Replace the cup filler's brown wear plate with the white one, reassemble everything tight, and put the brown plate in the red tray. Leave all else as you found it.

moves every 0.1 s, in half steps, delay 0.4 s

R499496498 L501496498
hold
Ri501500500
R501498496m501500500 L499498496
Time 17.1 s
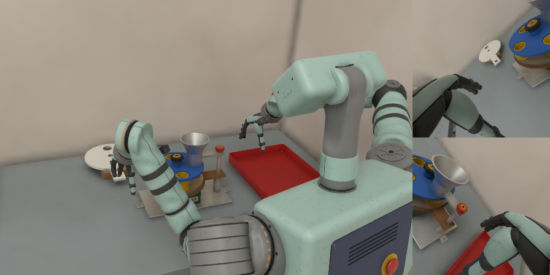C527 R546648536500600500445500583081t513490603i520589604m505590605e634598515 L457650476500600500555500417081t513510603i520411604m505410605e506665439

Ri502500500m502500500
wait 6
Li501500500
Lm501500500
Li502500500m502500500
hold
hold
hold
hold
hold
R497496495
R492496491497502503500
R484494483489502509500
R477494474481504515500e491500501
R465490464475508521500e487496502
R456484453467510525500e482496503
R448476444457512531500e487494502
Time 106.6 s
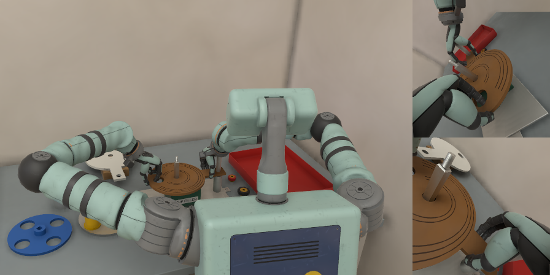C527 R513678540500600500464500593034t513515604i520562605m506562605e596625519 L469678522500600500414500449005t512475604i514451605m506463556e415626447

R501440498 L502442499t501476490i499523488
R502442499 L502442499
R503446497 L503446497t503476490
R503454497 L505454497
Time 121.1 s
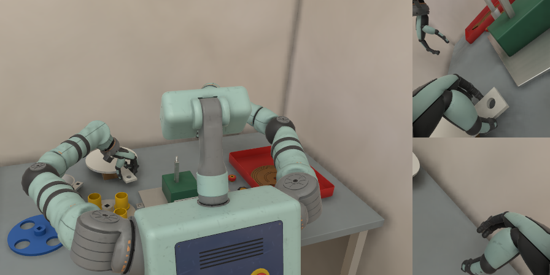C527 R500672598500600499461500592052t513507604i520571605m505572605e565634527 L446692550499600500423499437022t511485604i513439605m506463555e406646467

L524496518502462501500
L523496520502462501500
L519496520500462500500
L516496524500464500500
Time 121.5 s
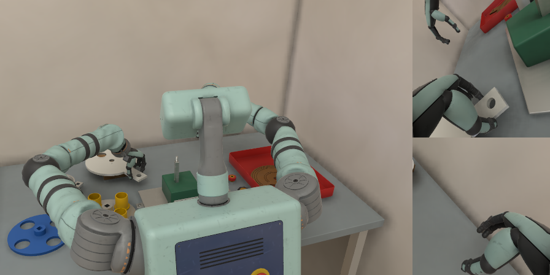C527 R500672598500600499461500592052t513507604i520571605m505572605e565634527 L453692552500600500443500418022t511485604i513439605m506463553e407640468

L513494527500464500500
L508496528502462501500
L506496527502462501500
L504496528500462500500
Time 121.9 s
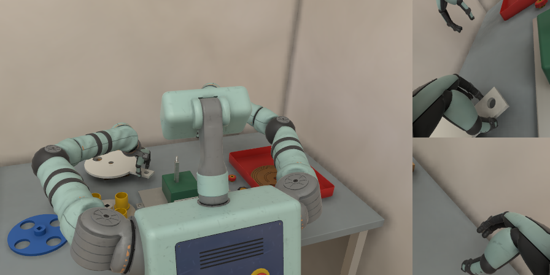C527 R500672598500600499461500592052t513507604i520571605m505572605e565634527 L457692557500600500468500405022t512485604i513439605m506462552e413636472

L501496530500462500500
L497496530502462501500
L493496531502464501500
L491496531500466500500
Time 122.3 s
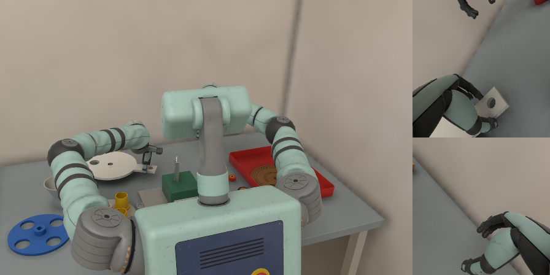C527 R500672598500600499461500592052t513507604i520571605m505572605e565634527 L460692564500600500495500400022t512485604i513439605m506462552e421634477

L493496523500470500500
L493496515502478501500
hold
L499498498
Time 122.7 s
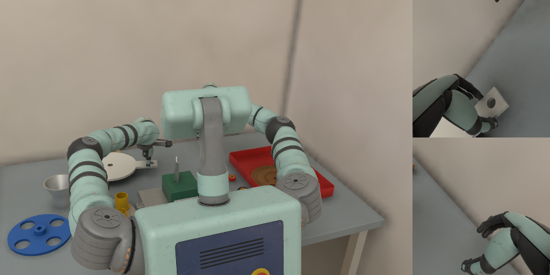C527 R500672598500600499461500592052t513507604i520571605m505572605e565634527 L459692572500600500523500403022t512485604i513439605m506462552e432634481

L497498495500498500500
hold
Lt504477494
hold
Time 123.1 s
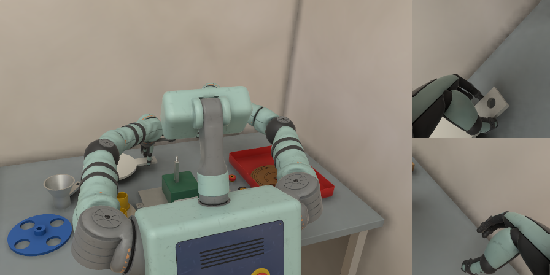C527 R500672598500600499461500592052t513507604i520571605m505572605e565634527 L458692576500600500538500408022t512485604i513439605m506462552e441637484

hold
L497494495
hold
L497496495
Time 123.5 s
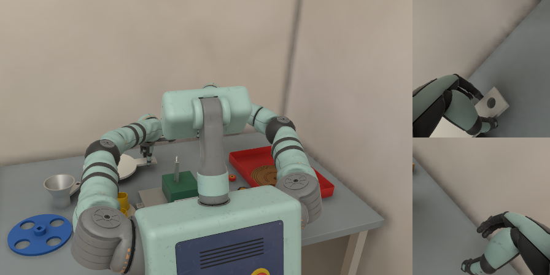C527 R500672598500600499461500592052t513507604i520571605m505572605e565634527 L458692576500600500539500408022t512485604i513439605m506462552e441637484

hold
hold
hold
Lt501488498i501511498
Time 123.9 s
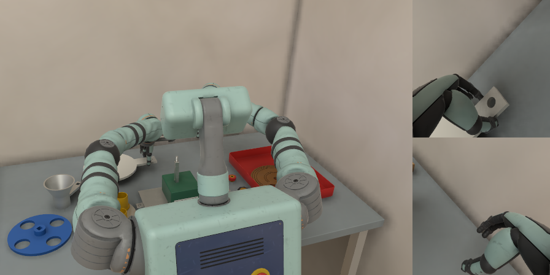C527 R500672598500600499461500592052t513507604i520571605m505572605e565634527 L457692576500600500539500408022t514485604i513439605m506462552e441637484

Lt499500500i500501500
Lt500501500i500499500
Lt500502500i500499500
Lt500502500i500498500
L500494494t500502500i500498500
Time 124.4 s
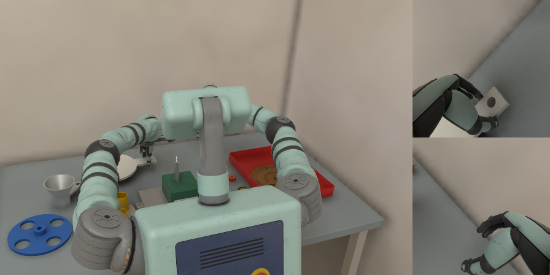C527 R500672598500600499461500592052t513507604i520571605m505572605e565634527 L457692576500600500539500408025t513487604i513437605m506462552e441637484

L500484494t500507500i500491500m500501504
L500474494i500492500m500501505
L499472496e507490498
L497472495500502500500t499501500i500499500m500500505e506488500
L492470491500508500500m500500505
R495496494 L485468487500516500500t499498500i500501500m500500505
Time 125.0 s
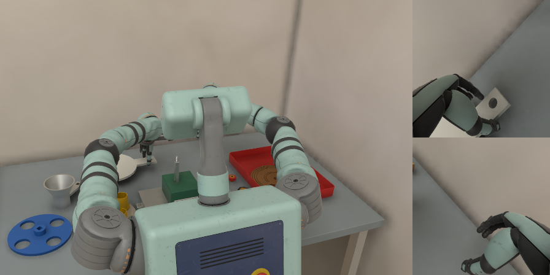C527 R500672598500600499461500592052t513507604i520571605m505572605e565634527 L457690576500600500539500408032t513491604i513431605m506463554e441636484

R476494484 L470468480500526500500
R451492470 L456470474501532498500t500498500i500502500
R427492459 L447474469501534498500t500494500i500506500
R410494452 L445478468500534500500t500498500i500502500
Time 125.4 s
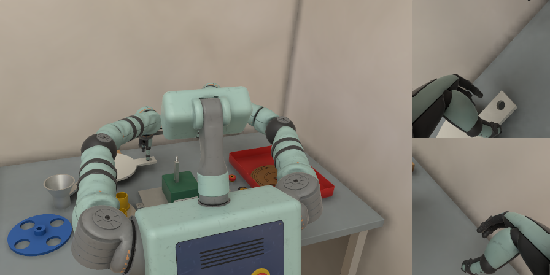C527 R500672598500600499461500592052t513507604i520571605m505572605e565634527 L456683575500600500533500406035t513494604i513428605m506463561e437631483

R405498448 L444482470500534500500t500496500i500504500
R405502448 L446484471500534500500t501490499i501509499m500500497
R405506448 L447488469500534500500t500499500i500502500m500501500
R407512448 L447490469500534500500t500501500
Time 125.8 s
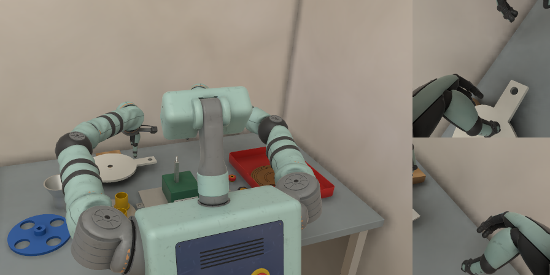C527 R488671592500600499460500592052t513507604i520571605m505572605e559633527 L447679571500600500512500401030t513490604i513432605m506463562e425629478

R415526451502502501500e417510470 L445490468498534499500t499503500
R429540457 L447492469498536499500t499500500i500499500m500500501
R458544474 L446496471500536500500t500499500
R486542490 L448500472500534500500t500498500i500502500
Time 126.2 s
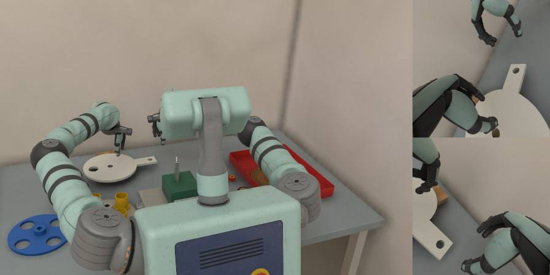C527 R466673581500600499461501592052t513507604i520571605m505572605e544633524 L435676565500600501486501401022t513485604i513437605m506464561e412631471

R501526496500500500500 L451502470500534500500t500494500i500505500m500500499
L451504470500534500500t500498500i500502500m500499500
L454512473499534502500t500496500i500504500
L461522478499530502500t500501500i499500500
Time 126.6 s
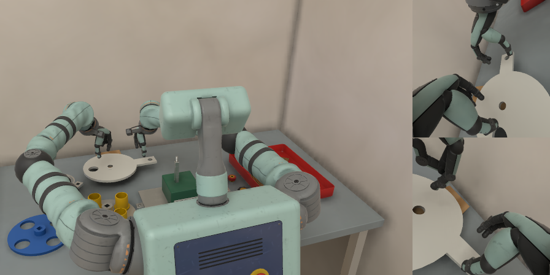C527 R453683574500600500462500592052t513507604i520571605m505572605e529638518 L421676558500600500457500410024t512486604i513435605m506464563e404637464

L477530485500520500500i500499500
L494530492500510500500t500501500i500499500
L503518497
L505502497
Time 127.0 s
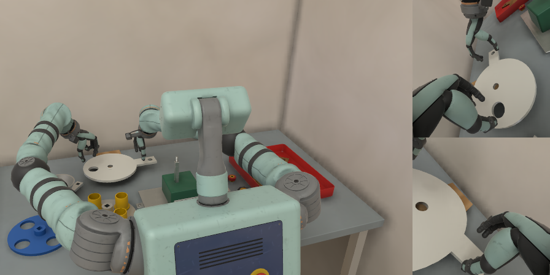C527 R453684574500600500461500592052t513507604i520571605m505572605e529639518 L411678553500600500438500421019t513483604i513439605m506463562e402640463

hold
hold
hold
hold
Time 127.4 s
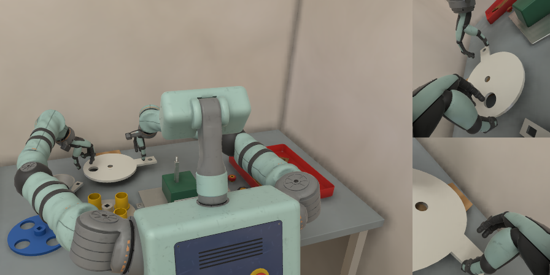C527 R453684574500600500461500592052t513507604i520571605m505572605e529639518 L409684552501600500433501426021t512484604i513438605m506463563e403644464

R505496497 L505496497
L507496498
L507496498
hold
R505496497
hold
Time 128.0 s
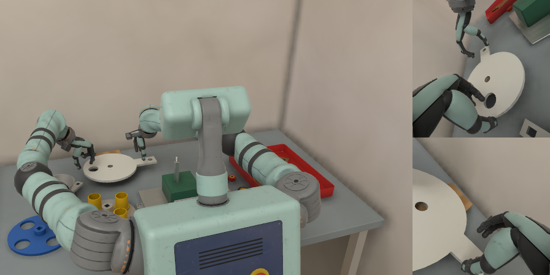C527 R453684574500600500461500592052t513507604i520571605m505572605e529638518 L409684552501600500433501426021t512484604i513438605m506463563e403644464

R505502497 L503502497
R506516495500498500500 L504514495499500502500e506504506
R506526495 L504526495e506508506
R505526497 L503526497
R503522497 L503522497
R503514497 L503514497
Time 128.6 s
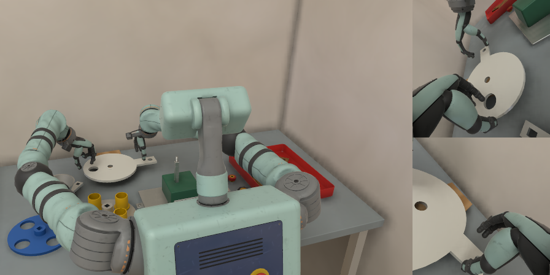C527 R453684574500600500461500592052t513507604i520571605m505572605e530639518 L409684552500600500433501426021t512484604i513438605m506463563e403644464

R505508497 L503506497
hold
L506498495
Rt500502500i500498500m500498500 Lt500498500i500502500
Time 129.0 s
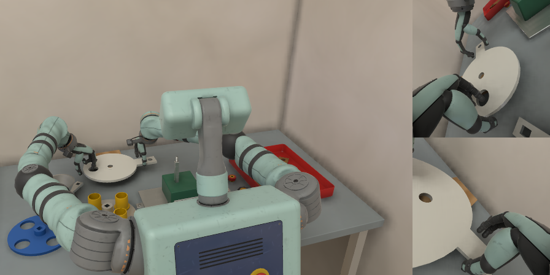C527 R453690574500600500461500592052t513507604i520571605m505572605e530642519 L409690552500600500433500426021t512484604i513438605m506463563e403646464

Rt500505500i500495500m500495500 L503496497t500495500i500505500
Ri500495500
Rt500505500i500495500m500495500 Lt500496500i500505500
Rt500504500i500495500m500495500 Lt500496500i500505500
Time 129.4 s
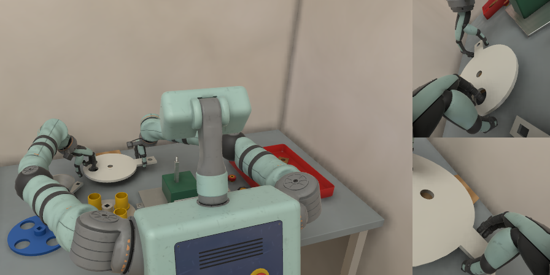C527 R453692574500600500461500592052t513507604i520571605m505572605e530643519 L410692552500600500433500426021t512484604i513438605m506463563e403647464

Rt500504500i500495500m500495500 Lt500496500i500505500
Rt500504500i500495500m500495500 Lt500496500i500505500
Rt500499500i499501500m500495500 Lt500496500i500505500
Rt500508499i499497499m500497499 Lt500496500i500501500
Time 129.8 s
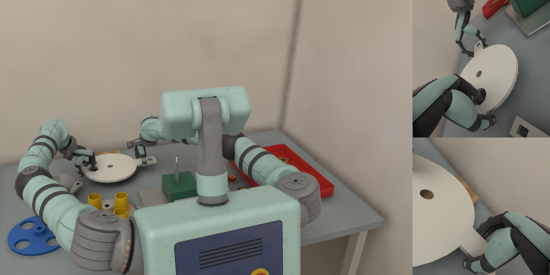C527 R453692574500600500461500592042t513512605i520566605m505567605e530643519 L409692552500600500433500426014t513479604i513443605m506463563e403647464

Rt501518497i499492499m500494498 Lt500497499i500504499
Rt502528492i499487497m500490496 Lt501488496i502513495m500500498
Rt502526493 Lt502480492i504522490m500500497
Rt502526493i498486497m500487496 Lt503476490i505525488
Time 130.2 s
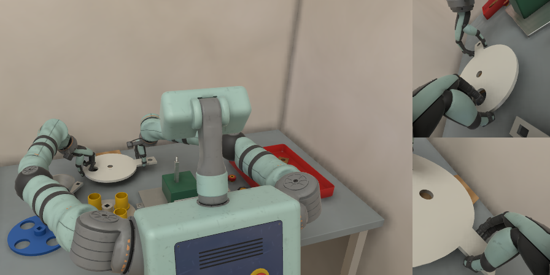C527 R453692574500600500461500592038t513512605i520563605m505562605e530643519 L410692552500600500433500426007t513475605i513447606m506463563e403647464

R503494497 L503494497m500500497
R504492495m499487496 L503492497i503523489m500500497
R506490495 L503490497
R505488497 L503488497t505477490m500500497
R505482497 L503480497
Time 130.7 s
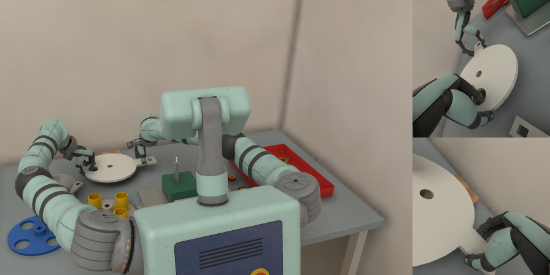C527 R453692574500600500461500592034t513516604i520562605m506563605e530643519 L409692552500600500433500426004t512473604i515450605m506463560e403647464

R503474497 L504472495
R503464497 L504462495m500500498
R504458495 L503458497
R506468495 L503470497
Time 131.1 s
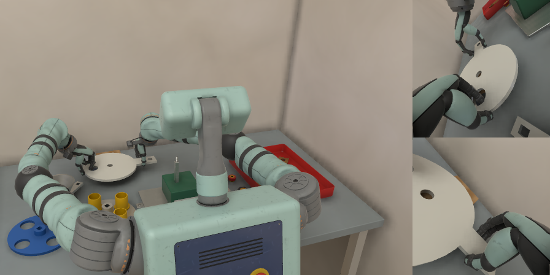C527 R453691574500600500461500592034t513515605i519562605m505562605e530642519 L409691552500600500433500426004t512473604i514450605m506463557e403647464

L505486497m500499498
L503494497
R503496497
L503496497500498500500
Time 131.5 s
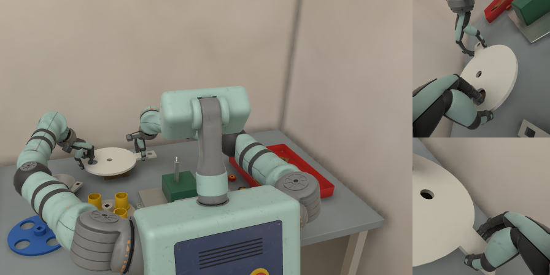C527 R453684574500600500461500592034t513515605i519562605m505562605e530639519 L409684552500600500433500426004t512473604i514450605m506463555e403643464

hold
hold
R506494495
hold
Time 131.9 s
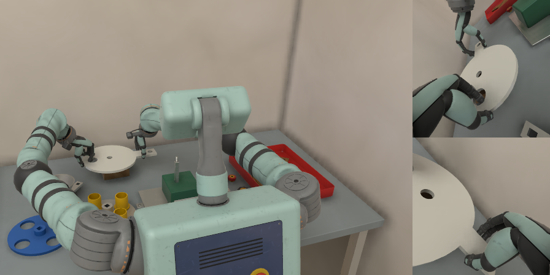C527 R453683574500600500461500592034t513515605i519562605m505562605e530638519 L409683552500600500433500426004t512473604i514450605m506462553e403643464

hold
R503496497 Lt506477491
B499493494
B496481483
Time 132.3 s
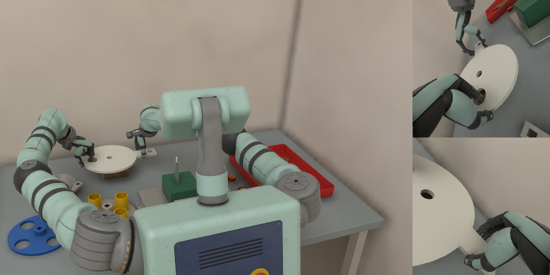C527 R454683574500600500461500592034t513515605i519562605m505562605e530638519 L410683552500600500433500425004t512473604i514450605m506462553e403643464

R513494500501498502500 B493472475
B493473476
B496483485
hold
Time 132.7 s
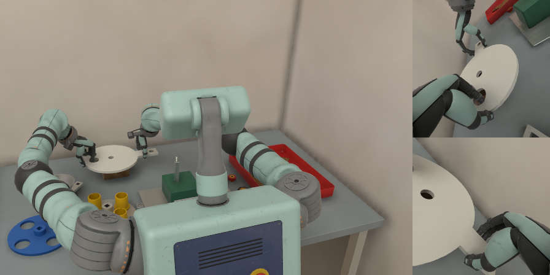C527 R459683576501600500463500593034t513515605i519562605m505562605e537638519 L415684555501600500432501427005t512473604i514450605m506462553e408643467

hold
hold
Rt501526492i499486497
Lt507476490i504522490
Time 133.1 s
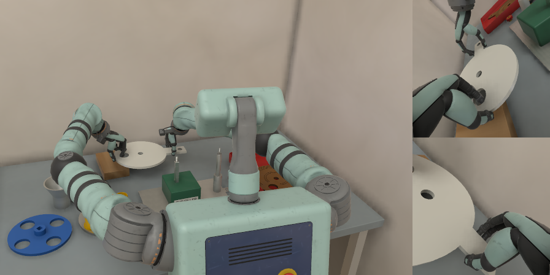C527 R480682580499600500466499594034t513515605i519562605m505562605e551638520 L435682561499600500428499430005t512473604i514450605m506462553e419643473

hold
R504496495
hold
hold
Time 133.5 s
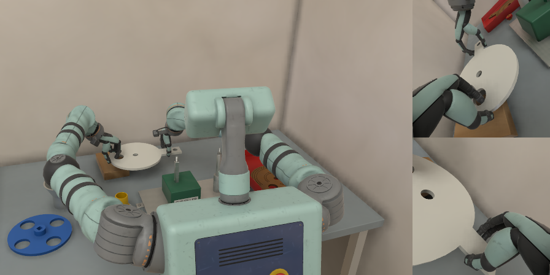C527 R477683580500600500466500594034t513516604i519562605m505562605e550638519 L431683561500600500428500430005t512473604i514450605m506462553e419643473

R506474494 L507474492
R514450488 L515450486
R527432473500498500500 L527432473500498500500
R538426459 L538424459
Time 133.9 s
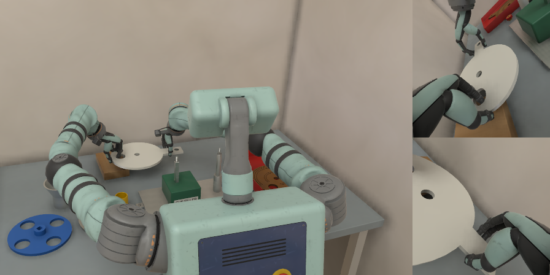C527 R477683580500600500466500594034t513516604i520562605m505562605e550638519 L431683561500600500428500430005t513473604i513450605m506462553e419643474

R546428451 L545428449500498500500
R552434447500498500500 L553434443500498500500
R555442444 L556440440
R558446440498498499500e567460500 L559446438498498499500e483462468
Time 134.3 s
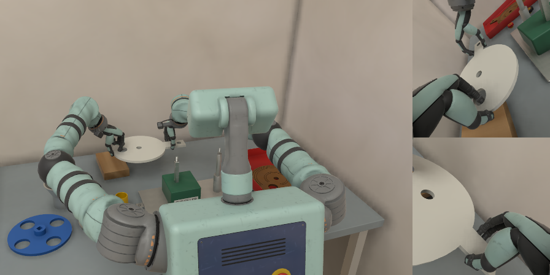C527 R480673576500600501466499594034t513516604i520562605m505562605e555634521 L435673557500600500429500430005t513473604i513450605m506462553e416639471

R561452437498498499500 L562450435498496499500
R562456435498498499500 L562456433
R562462433 L563462431
R562468433498498499500 L563468430498498499500
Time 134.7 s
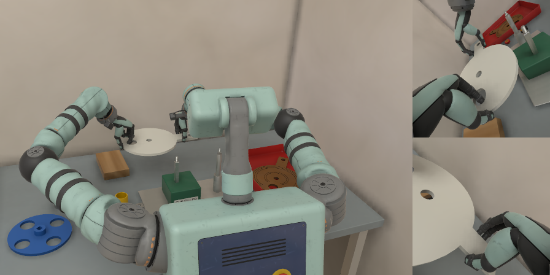C527 R491660565500600502465498594034t513516604i520562605m505562605e570625523 L446660545499600500429500429005t513473604i513450605m506462553e409632462

R562480433 L563478431
R559492438498498499500 L559492438
R538512459 L540512458
R516526482 L519526481
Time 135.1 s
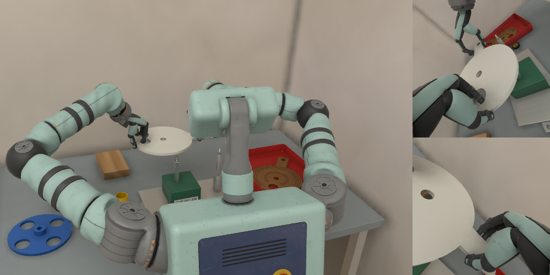C527 R504651551499600501464498593034t513516604i520562605m505562605e586617521 L459652531499600500430500428005t513473604i513450605m506462553e405624455

R504520495 L504520495
L501506498
L501496498500498500500
hold
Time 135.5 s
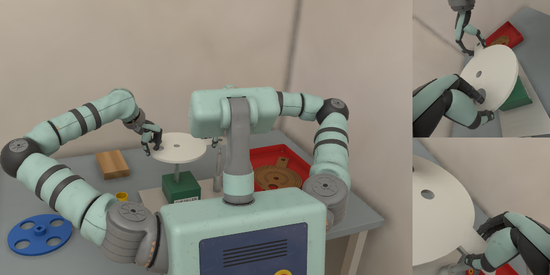C527 R514652540499600501463498593034t513516604i520562605m505562605e598614518 L469652520499600500431499428005t513474604i513450605m506462553e404621451

R503496497
hold
L501498498
R500498500
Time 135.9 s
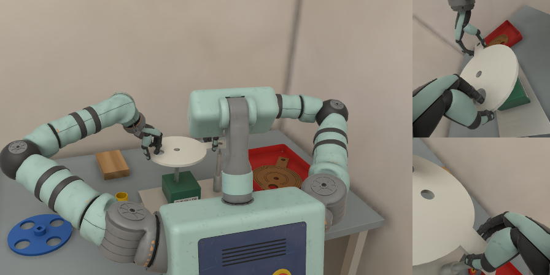C527 R514654540499600500463499593034t513516604i520563605m505562605e598615518 L469654520499600499431499428005t513474604i513450605m506462553e404622451

R500498500
hold
hold
hold
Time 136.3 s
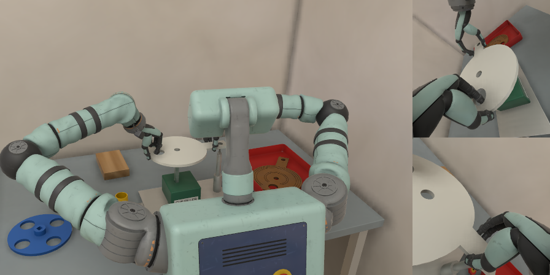C527 R514654540499600500463499593034t513516604i520562605m505562605e598615518 L469654520499600499431499427005t513473604i513450605m506462553e404622451

R501500498 L501500498
R502504499 L500504500
R503504497500502500500 L500506500502500501500
R503504497 L501506498502502499500
R501506496 L501506498
R501506496 L501506498
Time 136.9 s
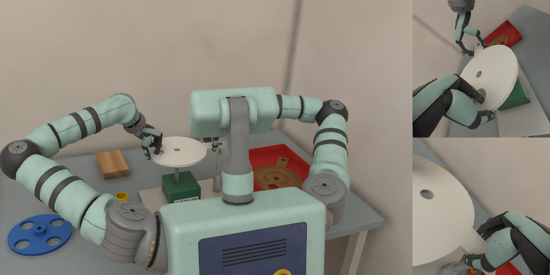C527 R514655541499600500463499593034t513516604i520562605m505562605e598616518 L469655520499600499431499427005t513473604i513450605m506462553e404622451

R501506496 L501506498
R503506497 L502506499
R502506499 L503506497
R501506498 L501506496
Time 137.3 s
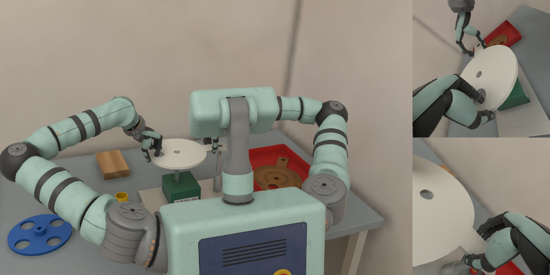C527 R514657541499600500463500593034t513516604i520562605m505562605e598616519 L469657520500600500430500428005t513473604i513450605m506462553e403624451

R501508496 L501506498
R501508496 L501506498
R501506498 L501506498
R501504498 L501506498
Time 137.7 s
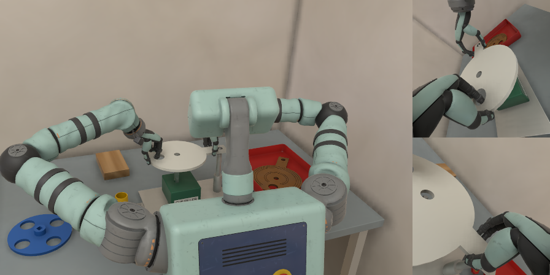C527 R514659541499600500463499593034t513516604i520562605m505562605e598617519 L469659520500600500430500428005t513473604i513450605m506462553e403624451

R502506499 L501506498
R502506499 L502506499
R501506498 L502506499
R501506496 L501506498
